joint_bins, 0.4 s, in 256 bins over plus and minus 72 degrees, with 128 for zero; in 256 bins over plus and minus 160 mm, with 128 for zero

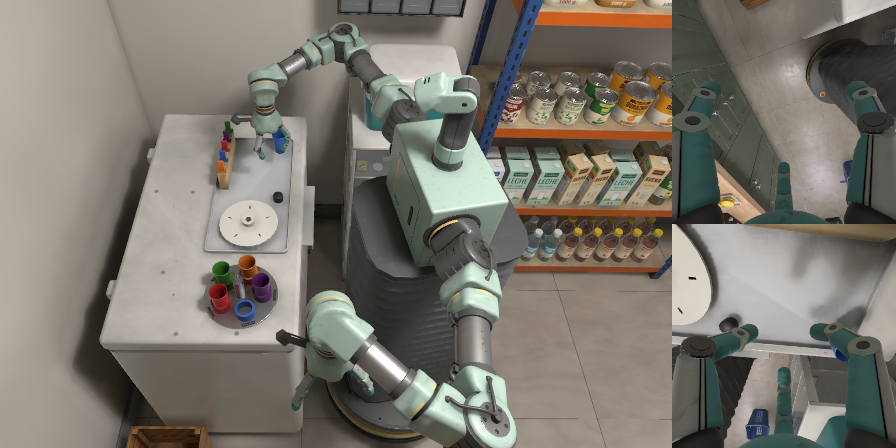R joints 105 82 -112 112 -121 99 -55, 379 -462 125, 0 1 -100, -59 -81 -1, 67, tips 0 -41 146, 36 21 147, -36 21 146. L joints 122 72 -99 122 -116 128 -85, 359 361 290, 0 0 -100, 0 -100 0, 142, tips 0 82 147, 71 -41 147, -71 -41 147. Torso joints 411. Base. Camera 456 731 1275, -15 -59 -79, -98 21 3

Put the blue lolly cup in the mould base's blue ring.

126 142 130 115 125 129 101 120 128 128 128 128 128 128 128 128 128 128 128 128 128 128 128 128 255 128 128 128 128 128 128 128 128 128 128 128 128 128
